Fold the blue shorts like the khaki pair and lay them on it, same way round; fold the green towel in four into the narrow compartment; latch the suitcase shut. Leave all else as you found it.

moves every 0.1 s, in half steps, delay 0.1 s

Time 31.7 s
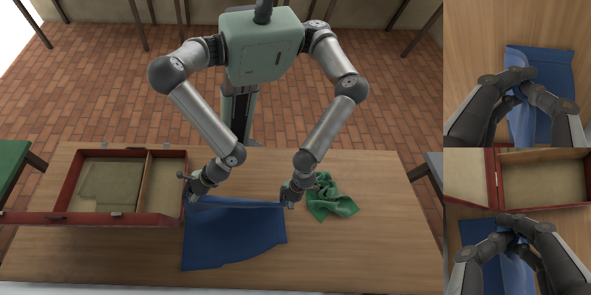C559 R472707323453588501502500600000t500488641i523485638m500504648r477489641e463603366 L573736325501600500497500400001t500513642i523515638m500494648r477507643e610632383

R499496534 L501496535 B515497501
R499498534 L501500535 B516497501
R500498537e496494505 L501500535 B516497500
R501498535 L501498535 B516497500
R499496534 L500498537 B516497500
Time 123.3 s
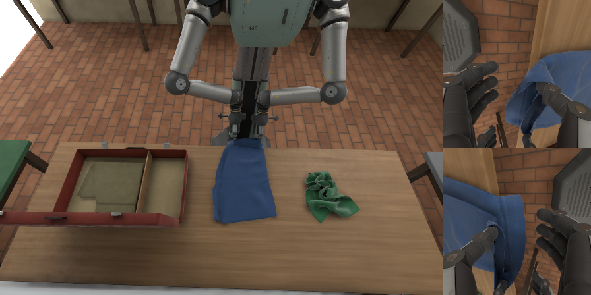C559 R521766432501593464503536593054t500463645i523535647m500535647r477535647e456662423 L555766430497593464497464407053t500536645i523466647m500465646r477466647e615664414

R497482524 L505480524
R496480516501500503500 L506478517501500498500
R495474511 L506476511e498506506
R494470509e482514527 L508470507e486498497
R495464507 L503464508e476486486
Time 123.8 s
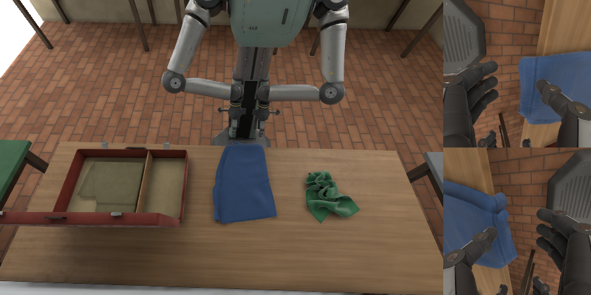C559 R520760437499594466503534594054t500463645i523535647m500535647r477535647e451668432 L557760435499594466497466406053t500536645i523466647m500465646r477466647e616669418

R496462505 L502462505e443452460
R497476503 L503474503e441450459
R497492501 L504490502e472474480
hold
R504498502
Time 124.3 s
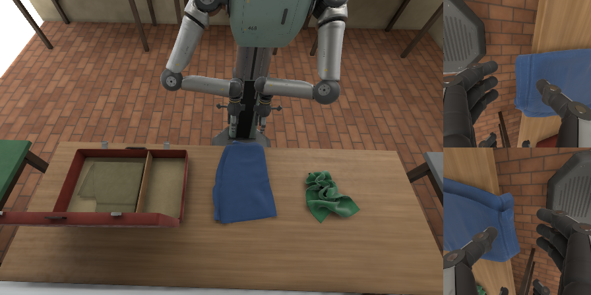C559 R518754437499594466503534594054t500463645i523535647m500535647r477535647e447674441 L558754436499594466497466406053t500536645i523466647m500465646r477466647e606661411

hold
L501498503
hold
hold
hold
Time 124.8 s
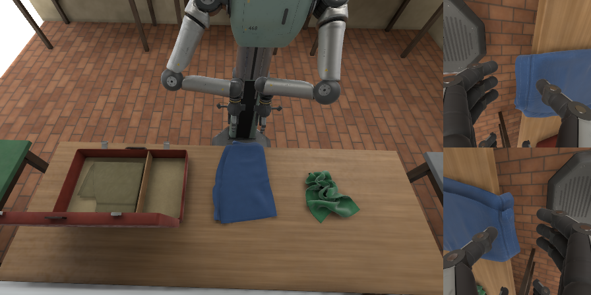C559 R519754437499594466503534594054t500463645i523535647m500535647r477535647e447674441 L558754436499594466497466406053t500536645i523466647m500465646r477466647e606661411

hold
hold
hold
hold
hold
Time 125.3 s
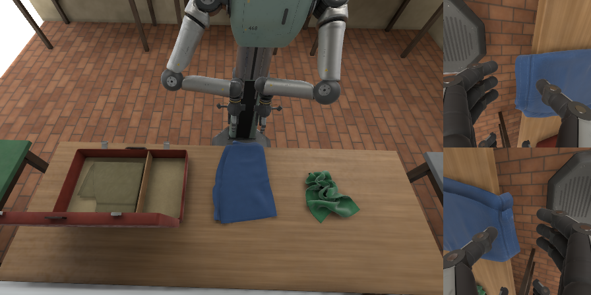C559 R519754437499594466503534594054t500463645i523535647m500535647r477535647e447674441 L558754436499594466497466406053t500536645i523466647m500465646r477466647e606661411

hold
hold
hold
hold
hold
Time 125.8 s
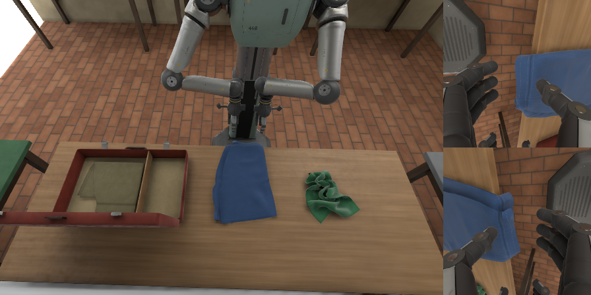C559 R519754437499594466503534594054t500463645i523535647m500535647r477535647e447674441 L558754436499594466497466406053t500536645i523466647m500465646r477466647e606661411

hold
hold
R505498478504500500500t500501500i500498500m500498500r500498500
R506496453511500500500t500505500i500495500m500495500r500495500
R508496443513500499500t500508500i500491500m500492500r500491500
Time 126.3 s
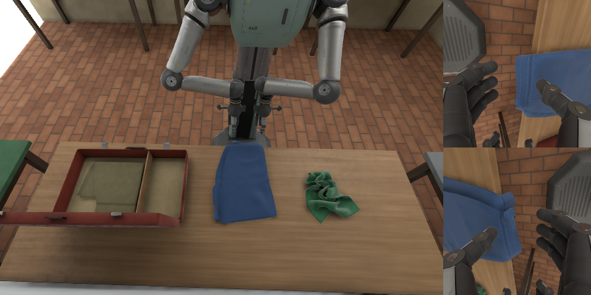C559 R519754434499595468503532595053t500464645i523534647m500534647r477534647e447673440 L558754436499594466497466406053t500536645i523466647m500465646r477466647e606661411

R507500445513500499500t500510500i500495500m500495500r500495500
R506502444513500499500t500505500i500495500m500495500r500495500
R507502445513500499500t500504500i500496500m500495500r500495500
R507506447513500499500t500503500i500498500m500498500r500497500
R507508445513500499500t500514496i500492498m500493498r500493498
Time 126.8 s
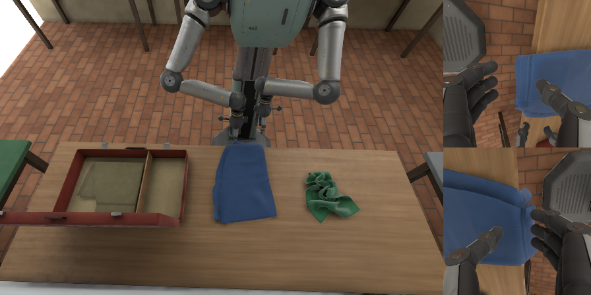C559 R521755417500598482503518598035t500472645i523526647m500525647r477525647e449667432 L558754436499594466497466406053t500536645i523466647m500465646r477466647e606661411

R508514449513500499500t500502500i500498500m500499500r500499500
R506518448513500501500t500508498i500495499m500495499r500495499
R503526456513500501500t500496502i500502501m500501501r500501501
R505534461513500499500
R502544473512500498500
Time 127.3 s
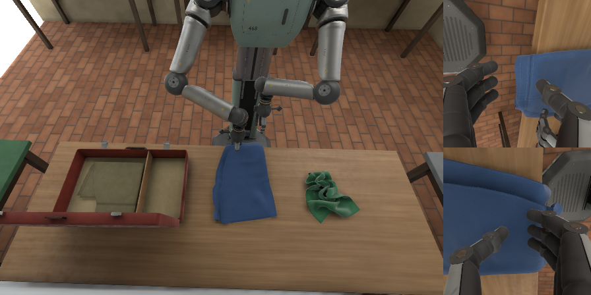C559 R523761405499600493503507600026t500478644i523522646m500522646r477522646e454666428 L558754436499594466497466406053t500536645i523466647m500465646r477466647e606661411

R501546481511500500500
R500532494r500501500
R500516500
R501508503
R501506503500500500500
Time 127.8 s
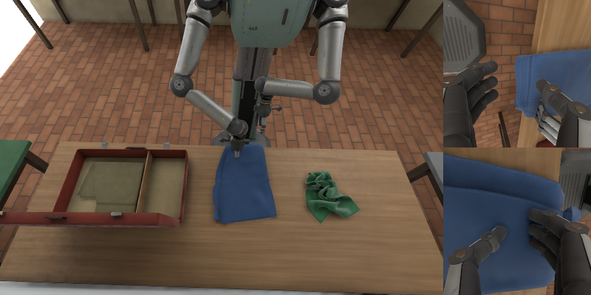C559 R523769401500600500503500600030t500475645i523524647m500523647r477524647e460668427 L558754436499594466497466406053t500536645i523466647m500465646r477466647e606662411

R501506503
R501506503
R501504503t500499500
hold
Rm500501500
hold
Rt500501500i500498500m500499500r500499500
Rt500504499m500498500r500498500
Rt500513495i500493498m500493498r500493498
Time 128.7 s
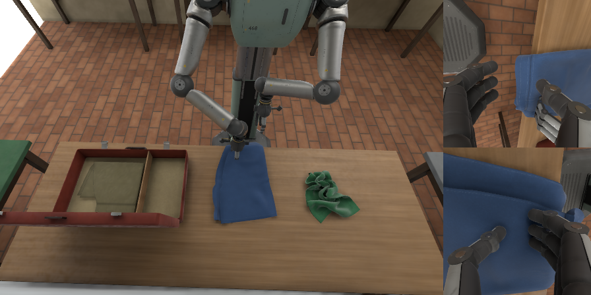C559 R523770401500600500503500600030t500475645i523524647m500523646r477523646e460669427 L558754436499594466497466406053t500536645i523466647m500465646r477466647e606661411

Rt500522492i500489497m500489497r500489497
Rt500525489i500486496m500486496r500486496
R501500503t500523489i500486496m500486496r500486496
Rt500513494
Rt500505499i500494499m500494499r500494499
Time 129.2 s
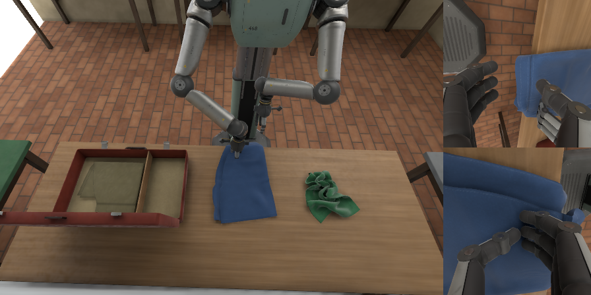C559 R523771401500600500503500600000t500499635i523508643m500511643r477508642e460669427 L558754436499594466497466406053t500536645i523466647m500465646r477466647e606661411

Rt500482510i500509505m500505504r500509505
R500498504t500485509i500508505m500503503r500508505
Rt500488507m500504502
Rt500504499i500497499m500498499r500498499
Rt500519490i500490496m500491496r500490496
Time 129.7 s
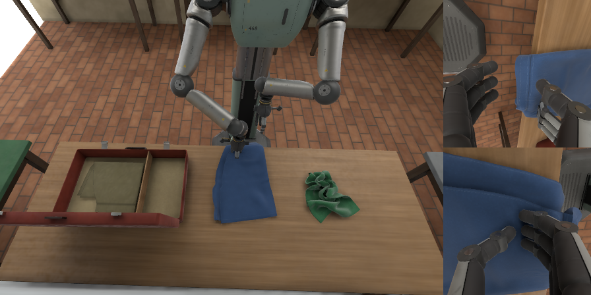C559 R523771401500600500503500600008t500488644i523512646m500513646r477512646e460669427 L558754436499594466497466406053t500536645i523466647m500465646r477466647e606661411

Rt500528483i500485493m500485493r500485493
Rt500522487i500488495m500488495r500488495
Rt500517490i500491497m500487495r500492497
Rt500515491m500484494r500496499
Rt500489508i500510507m500500502r500510507
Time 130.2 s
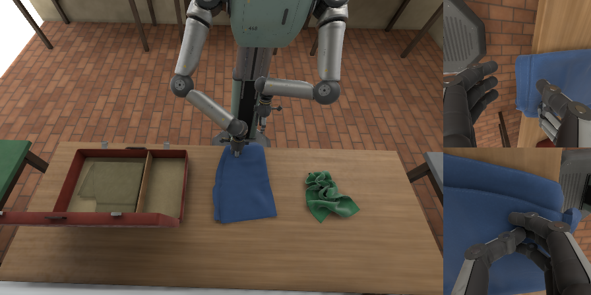C559 R523771401500600500503500600000t500503637i523497640m500513645r477497640e460669427 L558754436499594466497466406053t500536645i523466647m500465646r477466647e606661411

Rt500491508i500508507m500498502r500508507
R500500504t500493506i500505505m500497501r500506506
Rt500499503i500499502m500495500r500499502
Rt500502501i500497501m500494500r500497501
hold
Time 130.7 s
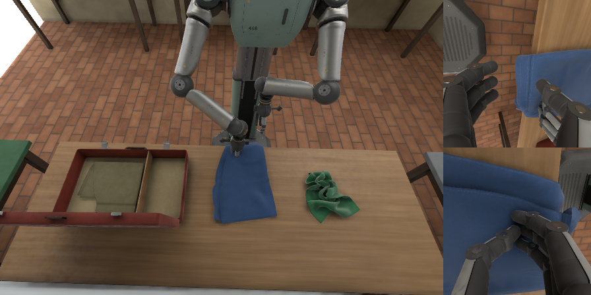C559 R523770402500600500503500600000t500496644i523502646m500511647r477503646e460669427 L558754436499594466497466406053t500536645i523466647m500465646r477466647e606661411

Rm500494499
Rm500493499r500499500
Rm500493499
Rm500492499
Rm500491498
Rt500514493i500493497m500490495r500494497
Rt500525484i500487493m500483491r500487493
Rt500533476i500483490m500478488r500483491
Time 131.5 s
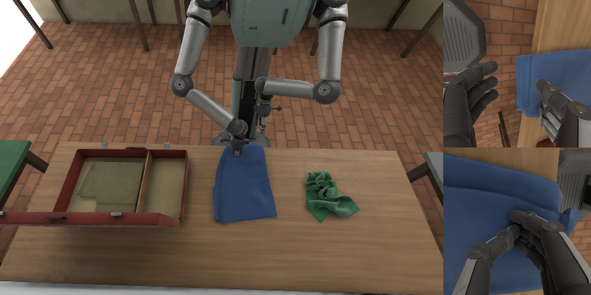C559 R523770402500600500503500600000t500497645i523497646m500509648r477498645e460669427 L558754436499594466497466406053t500536645i523466647m500465646r477466647e606661411

Rt500530477i500488492r500488493
Rt500527479i500494496
Rt500524481i500499499r500499499
Rt500523482i500501501
Rr500501501
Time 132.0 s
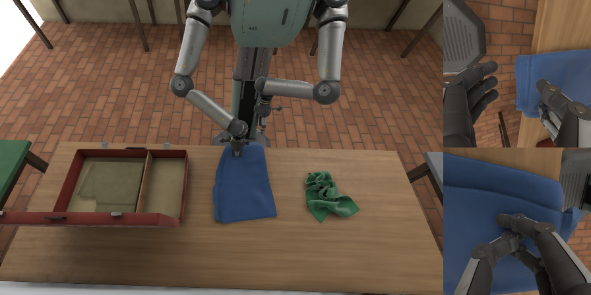C559 R523770401500600500503500600000t500505642i523484637m500514649r477484637e460669427 L558754436499594466497466406053t500536645i523466647m500465646r477466647e606661411

Rt500523482
R500502506
R498496506
R498492506
R498488504
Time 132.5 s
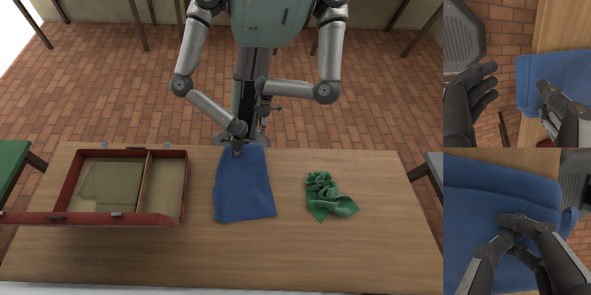C559 R523770402500600500503500600000t500504642i523484638m500514649r477485638e459669427 L558754436499594466497466406053t500536645i523466647m500465646r477466647e606662411

R497486503
R497488501
hold
hold
hold
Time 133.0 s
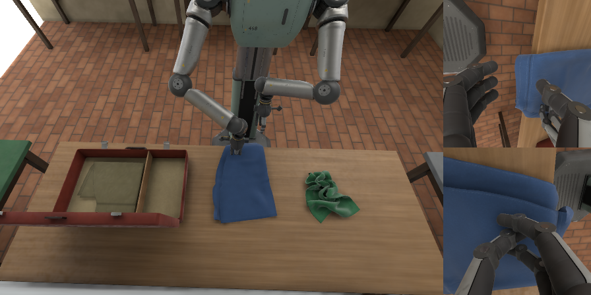C559 R522767402500600500503500600000t500506641i523484638m500515649r477485638e458668427 L558754436499594466497466406053t500536645i523466647m500465646r477466647e606661411

Rt500488503i500520508m500490497r500519508
R501498503t500487503m500490497
Rt500488503i500517507m500491497
Rt500509493i500499499m500484493r500499499
Rt500507496i500497499m500490496r500497499
Rt500497501i500502501m500497499r500503501
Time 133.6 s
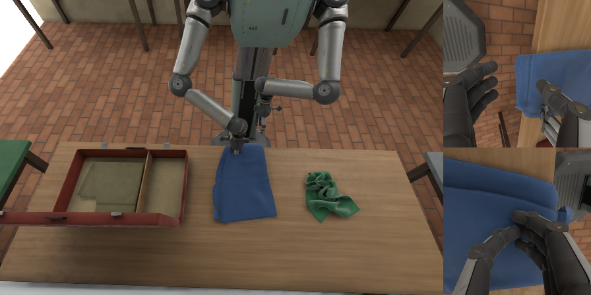C559 R522767402500600500503500600000t500498644i523500645m500510648r477500645e458668427 L558754436499594466497466406053t500536645i523466647m500465646r477466647e606661411

Rt500494501
Rt500496501i500504502m500495498r500504502
Rt500499500m500495498
hold
R500496500t500494501i500506501m500502500r500506501
R501496498t500481502i500519501m500515500r500519501
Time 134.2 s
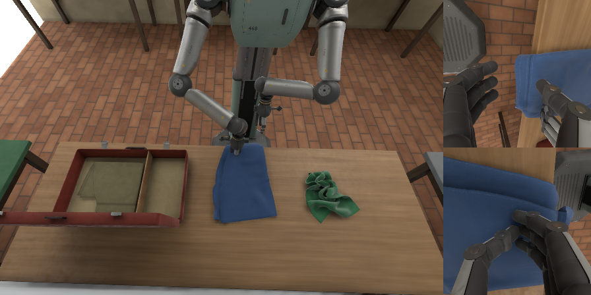C559 R522767402500600500503500600000t500494644i523503646m500509648r477503646e458668427 L558754436499594466497466406053t500536645i523466647m500465646r477466647e606661411

R502496494t500474501i500524500m500523499r500524500
R503498493t500474500m500523499
Ri500516499m500515499r500516499
Ri500510500
Rt500496500m500502500
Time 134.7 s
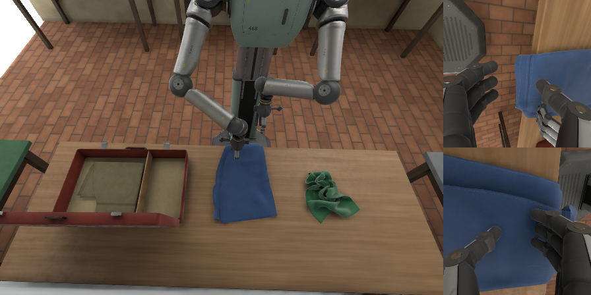C559 R522767400500600500503500600048t500467645i523529646m500533647r477529647e459667426 L558754436499594466497466406053t500536645i523466647m500465646r477466647e606661411

Rr500503500
hold
Rt500501500m500499499
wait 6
R502502501
R501508498
R501510498
